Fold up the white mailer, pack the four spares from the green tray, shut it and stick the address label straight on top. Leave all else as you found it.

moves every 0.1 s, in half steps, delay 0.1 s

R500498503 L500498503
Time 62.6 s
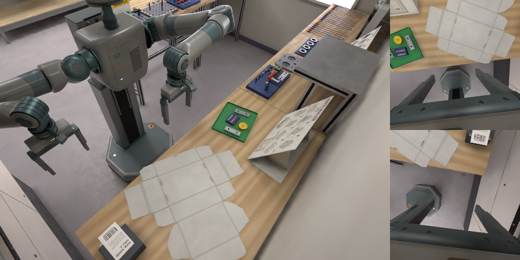C552 R394684350500600500437500422128e312636360 L493675406500600500437500422128e535607480

R499494504 L500494503
R500482503e503488497 L500482503e499486496
R500464503e501470499 L499466504e500470497
R500446503e504458496 L499448504e500452497
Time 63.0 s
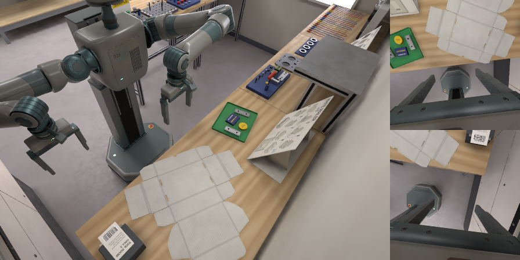C552 R394683350500600501437500422128e312636360 L493674406500600500437500422128e535606480

R499432504e507456493 L499434504e497442497
R499430504e507456493 L500430503e497440497
R500432503e506454494 L500432503e497442497
R500442503e504452496 L500442503e499448496
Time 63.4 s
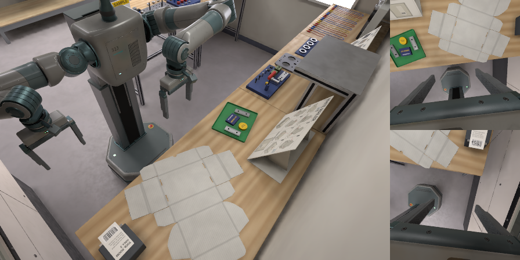C552 R394673350500600500437500422128e313629359 L493664406500600500437500422128e535598480

R500444503e503452497 L500444503e500448497
R499442504e503450497 L499442504e500446497
R499440504e503448497 L499440504e500444497
R499444504e500442500 L499442504e500444497
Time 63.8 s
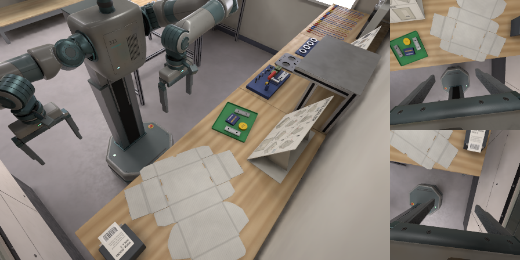C552 R394664350500600501437500422128e313620359 L493655406500600500437500422128e535589480

R499454504e497436503 L499454504e501450496
R499470501e497454503 L500470503
hold
R500492503 L500494503
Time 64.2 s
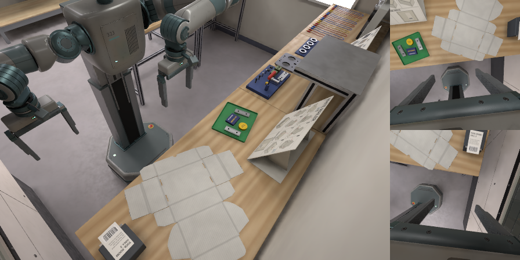C552 R394657350500600501437500422128e313610360 L493648406500600500438500422128e535580480

hold
hold
hold
hold
B504503494
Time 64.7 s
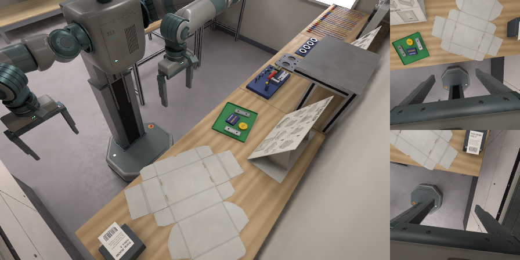C552 R394657350500600501437501422128e312609360 L493648406500600500437500422128e535580480

B513508481
B523515466
B532521453
B540525442
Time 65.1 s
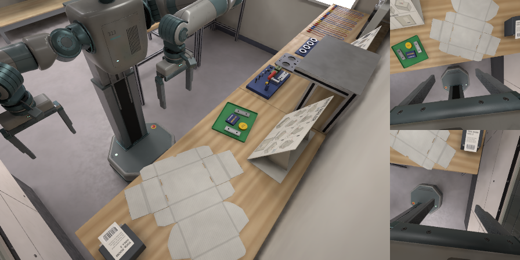C552 R391657351500600500433501426128e311610364 L493647401500600500433500426128e540580472

B545527435
B548529431
B547529431
B545527434
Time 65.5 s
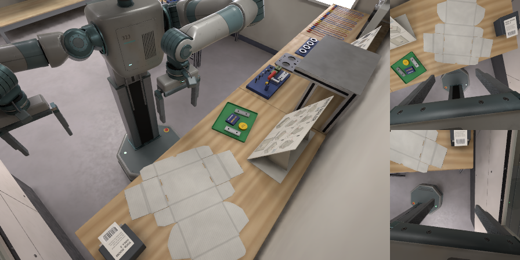C552 R386657352500600501420500440128e309610380 L496648381500600500420500440128e554580443

B540523442
B532519452
B522515465
B513509480
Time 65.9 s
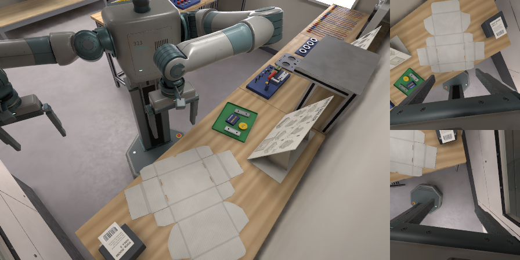C552 R380657353500600501410500455128e309609397 L493648363500600500411500455128e561579413

hold
hold
hold
hold
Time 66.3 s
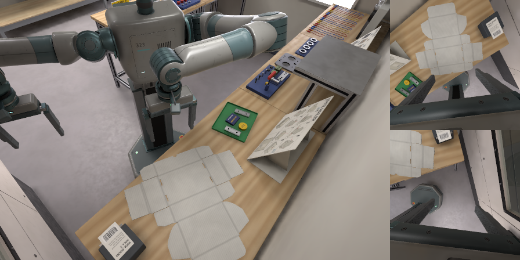C552 R378657354500600500409500459128e309608400 L491648360500600500409500458128e562579407

hold
hold
hold
hold
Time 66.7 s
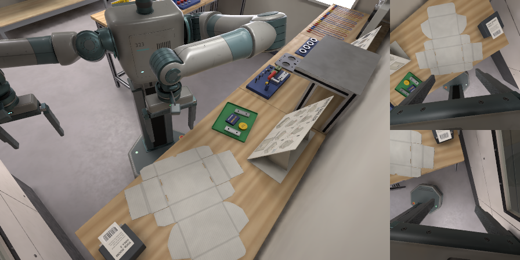C552 R379657354500600501409501458128e309610399 L491648360500600500409500458128e562580408

hold
R499498504
hold
hold
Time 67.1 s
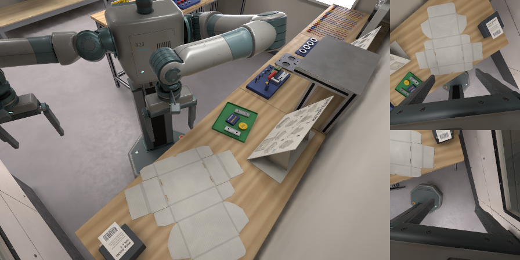C552 R378657354500600500409500459128e309609399 L491648360500600500409500458128e562579408

hold
R520508497 L518510507
R539516488e535616417 L537524508
R556526482e555640394 L552536509
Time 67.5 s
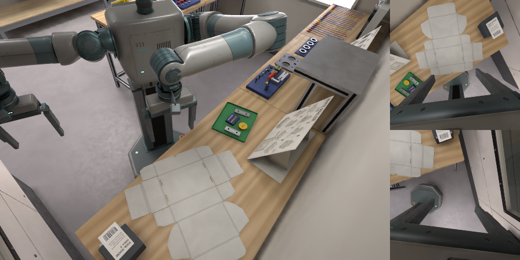C552 R379657354500600500409500459128e310610398 L492648360500600500409500458128e563580408

R570532476500500500489e566626394 L565544507500500500488
R584536470e579592395 L578552511
R596538467499500501487e585568398 L588558516500500500479
R611546463e586546402 L604568520
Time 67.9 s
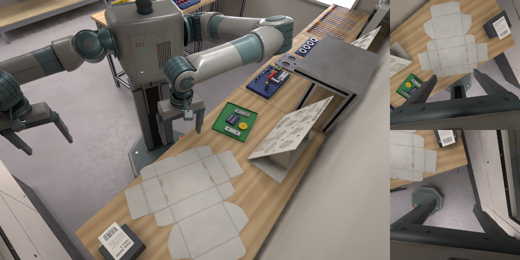C552 R388662350501600501409501459117e318630383 L501655361500600500409500458116e571584410

R625554457499498501486e595530402 L618580519500500500484
R636560451e597510405 L629590519
R645564448499498499486e602494409 L636594520500498500484
R646564447e605482415 L638596519
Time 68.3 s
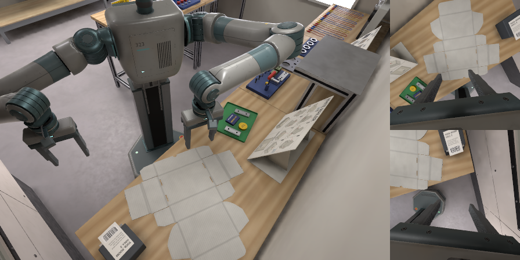C552 R407671343500600501409500458089e333636367 L519667363500600500409500458084e584592418

R646566447499500499486e612492419 L638596522499500499484
R643566447e623510424 L633602518499500499500
R643568447499500499487 L627608512499500499484
R642574445 L615620500
